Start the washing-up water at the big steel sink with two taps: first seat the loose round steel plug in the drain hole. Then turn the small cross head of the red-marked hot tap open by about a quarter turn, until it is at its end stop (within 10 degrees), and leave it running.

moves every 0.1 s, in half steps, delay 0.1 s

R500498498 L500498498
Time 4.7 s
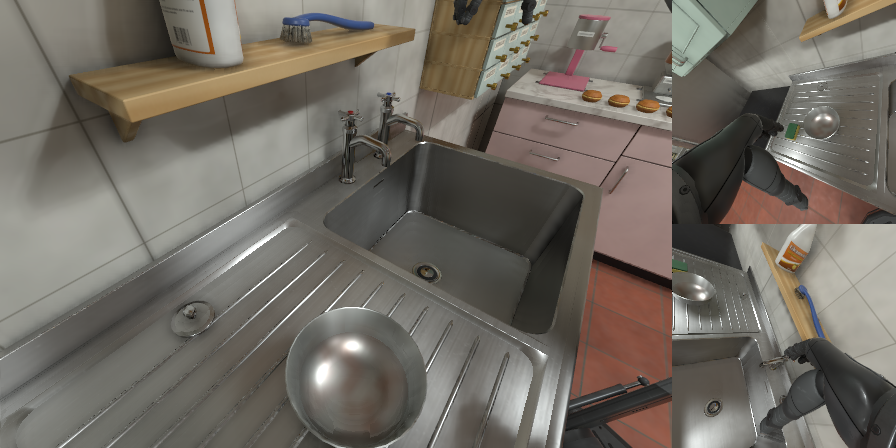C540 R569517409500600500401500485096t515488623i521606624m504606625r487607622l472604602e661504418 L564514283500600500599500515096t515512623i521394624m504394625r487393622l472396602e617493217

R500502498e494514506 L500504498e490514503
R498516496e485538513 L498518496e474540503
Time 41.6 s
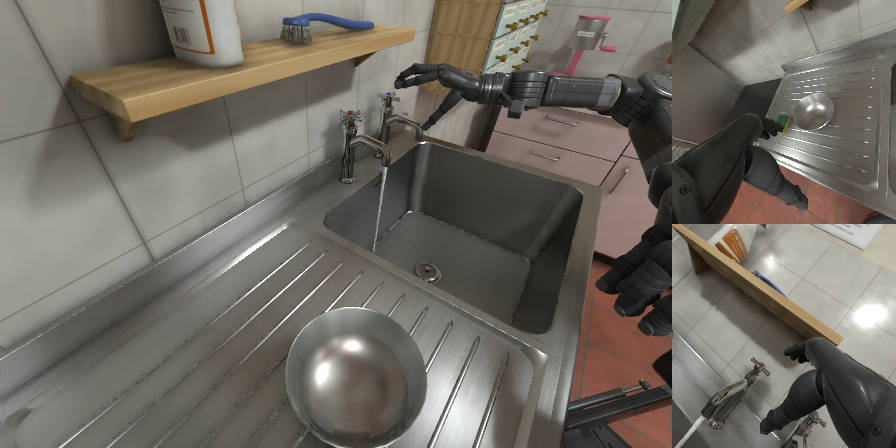C540 R543560422426565520436424509096t515488623i521605625m504606625r488607621l472604602e671555423 L564542283500600500599500515096t515512623i521394624m504394625r487393622l472396602e600532218

hold
hold
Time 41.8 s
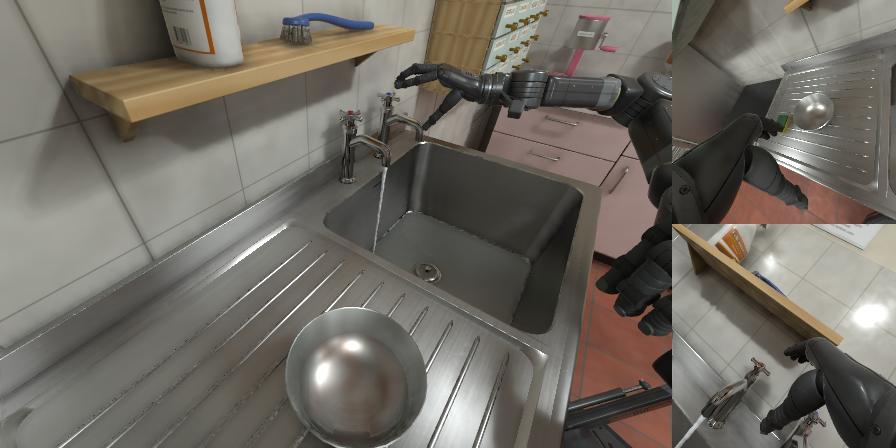C540 R543560422426565520436424509096t515488623i521605625m504606625r488607621l472604602e671555423 L564542283500600500599500515096t515512623i521394624m504394625r487393622l472396602e600532218

hold
hold
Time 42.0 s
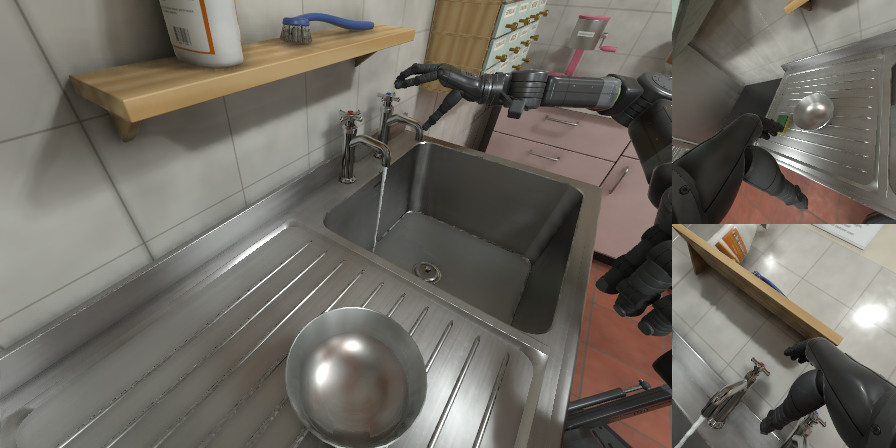C540 R543560422426565520436424509096t515488623i521605625m504606625r488607621l472604602e671555423 L564542283500600500599500515096t515512623i521394624m504394625r487393622l472396602e600532218

hold
hold
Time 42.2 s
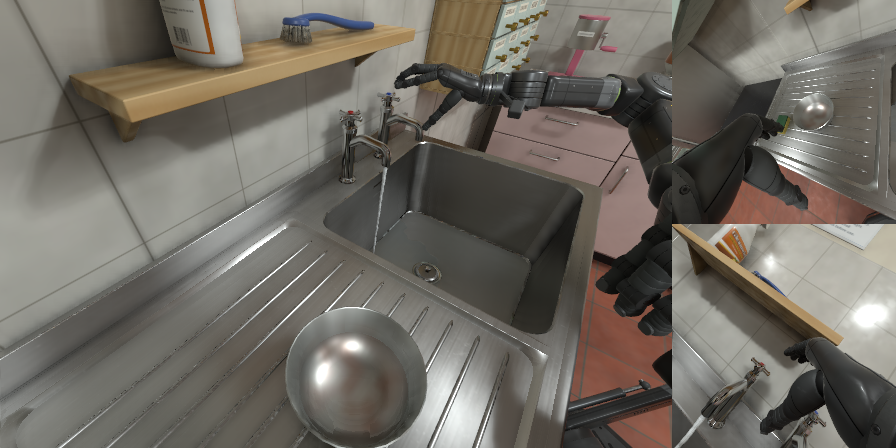C540 R543560422426565520436424509096t515488623i521605625m504606625r488607621l472604602e671555423 L564542283500600500599500515096t515512623i521394624m504394625r487393622l472396602e600532218

hold
hold
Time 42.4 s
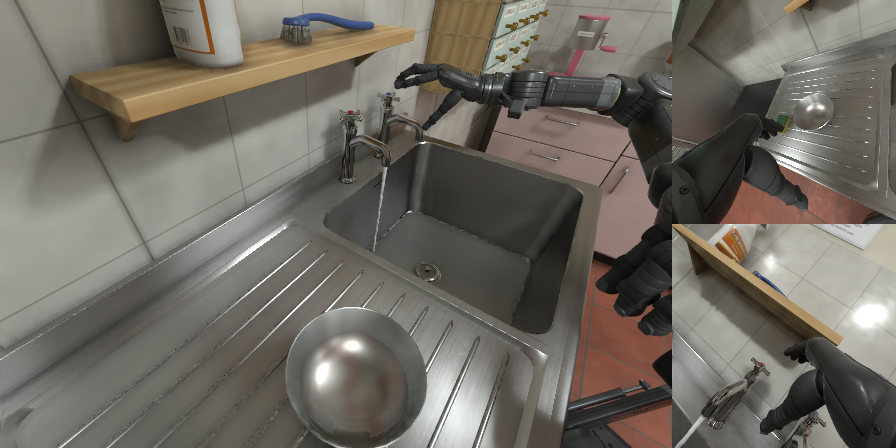C540 R543560422426565520436424509096t515488623i521605625m504606625r488607621l472604602e671555423 L564542283500600500599500515096t515512623i521394624m504394625r487393622l472396602e600532218

done
